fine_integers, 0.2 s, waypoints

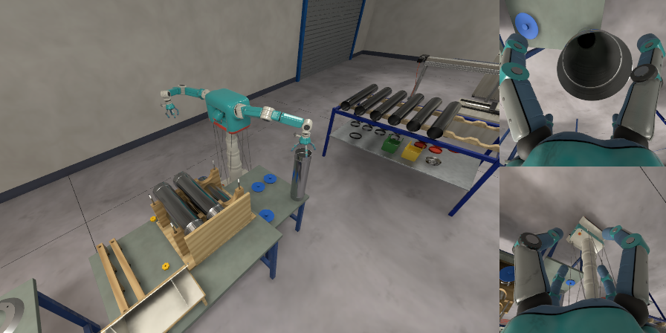R 392 -398 566, -4 5 -100, -99 13 4, 76, tips 0 -44 123, 44 0 123, 0 44 123, -44 0 123. L -82 835 533, 1 0 -100, -62 -78 0, 126, tips 0 87 114, 87 0 114, 0 -87 114, -86 0 114. Base. Camera 1036 1571 1464, -48 -60 -64, -76 65 -4
39205,-39793,56627,-20651,23614,914,7557,0,-4449,12276,4434,0,12315,0,4448,12284,-4421,0,12294,-8177,83466,53288,-29635,10385,-141,12610,0,8681,11439,8702,0,11407,0,-8683,11421,-8646,0,11425,0,0,0

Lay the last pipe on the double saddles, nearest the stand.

38897,-39757,56711,-20606,23577,858,7590,0,-4509,12274,4509,0,12310,0,4471,12285,-4438,0,12294,-8522,83458,53225,-29643,10370,-112,12610,0,8733,11412,8712,0,11436,0,-8713,11398,-8664,0,11377,-7464,82,-562
